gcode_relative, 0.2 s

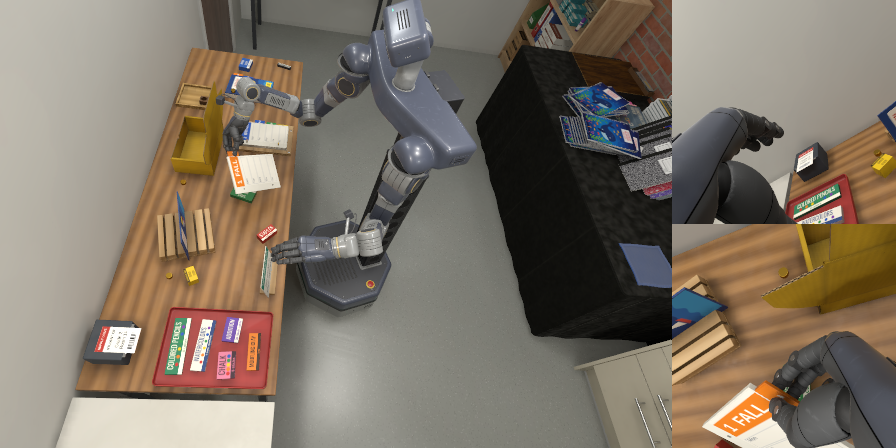R 508 -207 229, 7 80 -59, 51 -54 -67, 0, tips 18 45 120, 24 57 124, 5 58 123, -10 41 66, -21 39 60. L 439 299 329, 56 -14 -82, -80 20 -57, 96, tips 15 12 123, 21 -106 124, 4 -106 125, -13 -107 122, -28 -104 102. Base. Camera 614 757 1322, -29 -45 -85, -93 33 14

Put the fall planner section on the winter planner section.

T1 G91 G1 X0.2 Y0.7 Z0.1
T2 G91 G1 X0.4 Y0.9 Z-0.4
M100 (base) -0.3 -1.6 0.0
